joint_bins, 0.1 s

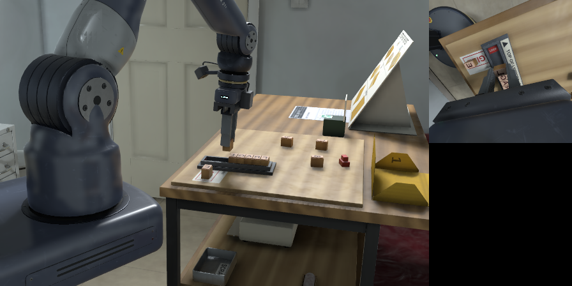R joints -8 40 92 5 50 68, 492 78 76, -3 6 -100, 89 45 0, 27. Torso joints 511. Base. Camera -337 -685 405, 69 67 -29, 70 -71 2

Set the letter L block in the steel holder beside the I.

127 127 130 128 127 126 0 128 128 128 128
